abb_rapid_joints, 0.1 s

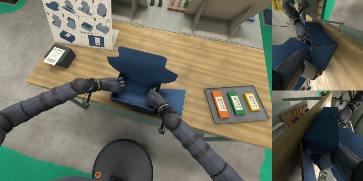R joints 23 39 -59 106 5 -30 -25, 530 -94 874, 78 -11 -61, 14 99 0, 0, tips 16 34 123, 22 46 124, 5 48 125, -13 50 123, -27 50 109. L joints 22 44 -48 106 51 -33 -65, 526 129 891, 70 -2 -71, 3 100 0, 20, tips 15 -30 124, 21 -64 126, 4 -65 125, -12 -65 122, -28 -67 109. Torso joints 789. Base. Camera 254 -60 1527, 37 11 -92, 28 -96 -1
T_ROB_R: MoveAbsJ [23.3,39.3,-59.3,105.8,5.0,-30.0,-24.5], vmax, fine, tool0;
T_ROB_R: g_MoveTo 0.0;
T_ROB_R: Set_thumb [15.9,33.6,123.4];
T_ROB_R: Set_index [21.9,46.3,123.9];
T_ROB_R: Set_middle [4.7,48.0,124.6];
T_ROB_R: Set_ring [-13.0,49.6,123.0];
T_ROB_R: Set_little [-27.3,49.5,108.6];
T_ROB_L: MoveAbsJ [22.1,44.4,-48.2,106.1,51.2,-32.6,-65.3], vmax, fine, tool0;
T_ROB_L: g_MoveTo 19.7;
T_ROB_L: Set_thumb [15.4,-30.0,124.3];
T_ROB_L: Set_index [21.2,-64.5,125.7];
T_ROB_L: Set_middle [3.9,-64.8,125.5];
T_ROB_L: Set_ring [-12.5,-65.0,121.8];
T_ROB_L: Set_little [-27.6,-66.8,109.4];
Set_torso [789.2];
Set_base [0.0,0.0,0.0];

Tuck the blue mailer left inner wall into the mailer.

T_ROB_R: MoveAbsJ [22.5,39.1,-58.9,105.3,3.9,-29.3,-24.4], vmax, fine, tool0;
T_ROB_R: Set_thumb [19.0,48.6,118.4];
T_ROB_R: Set_index [19.5,36.9,119.1];
T_ROB_R: Set_middle [4.9,43.2,122.0];
T_ROB_R: Set_ring [-13.1,48.9,123.3];
T_ROB_L: MoveAbsJ [21.5,43.8,-48.7,104.6,50.5,-30.4,-66.3], vmax, fine, tool0;
T_ROB_L: g_MoveTo 10.0;
T_ROB_L: Set_thumb [15.4,-34.7,124.6];
T_ROB_L: Set_index [21.1,-57.7,125.8];
T_ROB_L: Set_middle [3.9,-59.1,125.5];
T_ROB_L: Set_ring [-12.5,-60.6,121.4];
T_ROB_L: Set_little [-27.6,-61.1,109.4];
